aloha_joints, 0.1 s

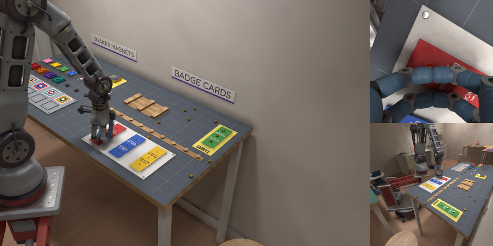R joints 55 13 141 1 27 -37, 508 -271 816, 1 1 -100, 95 -32 0, 0, tips 18 -4 127, 18 6 127, -18 5 130, -18 -4 130. Torso joints 300. Base. Camera -576 -355 1657, 80 -17 -58, -18 -98 5
[0.953, 0.220, 2.461, 0.020, 0.463, -0.644, 0.00, 0.018, -0.004, 0.127, 0.018, 0.006, 0.127, -0.018, 0.005, 0.130, -0.018, -0.004, 0.130, 0.300, 0.000, 0.000, 0.000]

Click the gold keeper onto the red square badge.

[0.947, 0.187, 2.445, -0.007, 0.504, -0.605, 0.00, 0.018, 0.002, 0.123, 0.018, -0.007, 0.118, -0.018, -0.010, 0.116, -0.018, 0.010, 0.116, 0.300, 0.000, 0.000, 0.000]
